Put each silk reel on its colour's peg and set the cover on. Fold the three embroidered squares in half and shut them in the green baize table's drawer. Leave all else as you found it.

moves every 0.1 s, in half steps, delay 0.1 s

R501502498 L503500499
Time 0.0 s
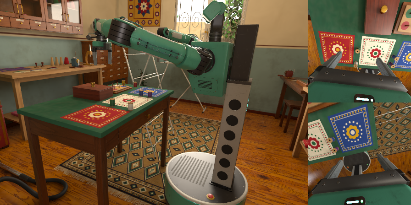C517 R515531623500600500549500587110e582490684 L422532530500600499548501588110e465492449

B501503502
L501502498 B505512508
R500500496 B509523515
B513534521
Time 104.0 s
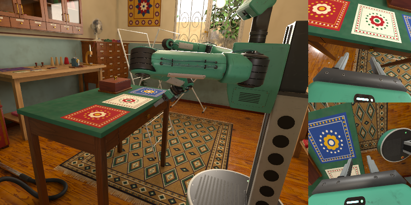C517 R523552596500600501590500457045e608507632 L508587512431566531541500591064e489520430

L533552559510500521497
L530546553507500517500e519538588
L523538543506500514500e519502583
L516528530505500512500e516490563
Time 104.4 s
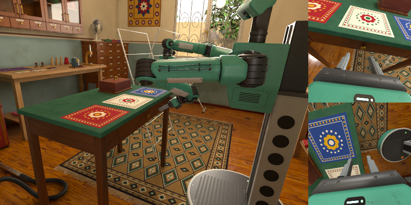C517 R523552596500600501590500457045e608507632 L514597524423553535541500591061e493528451

L512520521503500508500e514494545
L506512514e506490523
L501506507e504488511
Le499486502
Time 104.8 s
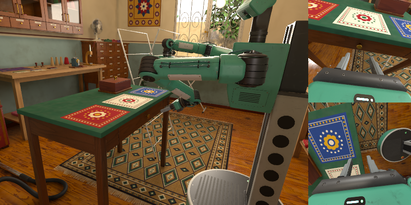C517 R523552596500600501590500457045e608507632 L516599527421550536541500591061e495527459

hold
hold
L501504503
L498506504500500500497
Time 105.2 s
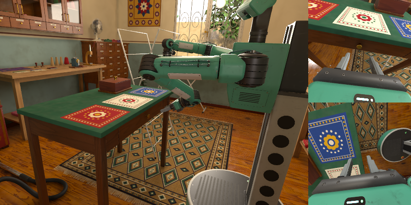C517 R523552596500600501590500457045e608507632 L516599527421550536541500591061e496526460

L489512508
L479518512
L471526514
L467530517
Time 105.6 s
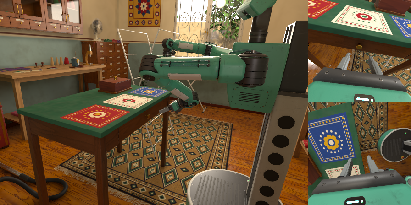C517 R523552596500600501590500457045e608507632 L512603529421550536541500591058e495527459

L462532519
L459534520500500500497
L459534520
L458532522
